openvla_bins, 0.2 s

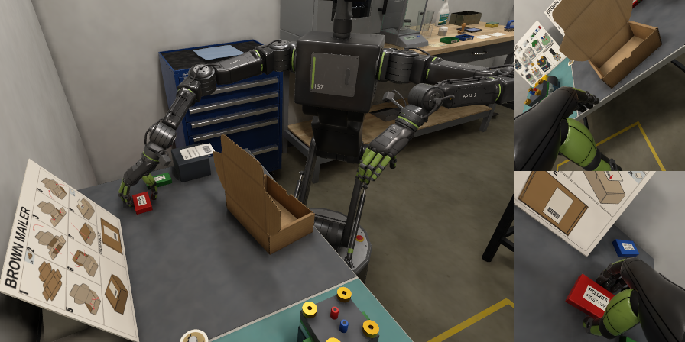R -364 90 1075, 3 83 55, -91 25 -32, 57, tips 15 13 125, 20 84 125, 4 86 125, -12 85 122, -28 86 109. L 332 -1 933, 2 84 55, 89 -26 37, 96, tips 15 12 123, 21 -106 124, 4 -106 125, -12 -107 122, -28 -105 102. Base. Camera 687, -3 -83 -56

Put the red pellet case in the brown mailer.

128 129 129 128 128 128 148 128 128 128 128 128 128 128 128 128 128 128 128 128 128 128 128 128 128 128 128 128 255 128 128 128 128 128 128 128 128 128 128 128 128 128 128 128 128 128 128
